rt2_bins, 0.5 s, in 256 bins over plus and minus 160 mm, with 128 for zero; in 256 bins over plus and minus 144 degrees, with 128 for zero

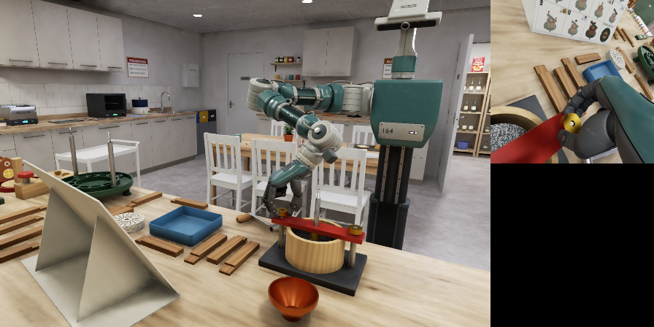R 536 -208 130, -1 0 -100, 56 -83 0, 21, tips 17 29 124, 23 64 125, 6 67 124, -10 40 63, -21 40 56. Base. Camera 1244 93 447, -84 -49 -24, -51 86 1

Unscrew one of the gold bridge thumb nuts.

0 127 129 128 129 128 178 238 126 117 134 129 133 130 128 133 131 128 128 126 128 129 125 128 128 128
